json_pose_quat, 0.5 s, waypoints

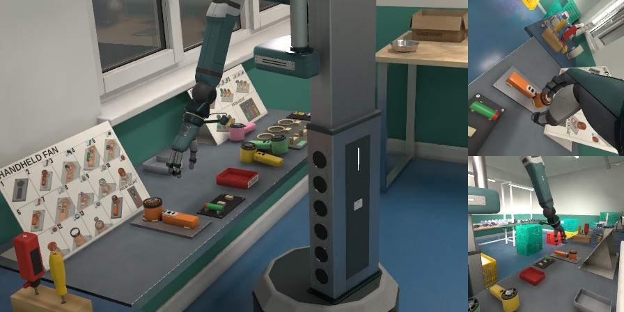R 23 607 149, 11 2 -99, -19 98 0, 49, tips 15 15 124, 21 79 125, 4 79 125. Base. Camera -1510 1743 939, 70 -61 -37, -67 -74 -6
{"arm": {"position": [0.023, 0.607, 0.149], "rotation": [0.056, -0.097, 0.994, 0.003], "gripper": 0.049, "thumb": [0.015, 0.015, 0.124], "index": [0.021, 0.079, 0.125], "middle": [0.004, 0.079, 0.125]}, "base": [0.000, 0.000, 0.000]}

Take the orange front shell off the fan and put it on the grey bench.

{"arm": {"position": [0.002, 0.688, 0.069], "rotation": [0.088, -0.156, 0.984, 0.013]}, "base": [0.000, 0.000, 0.001]}
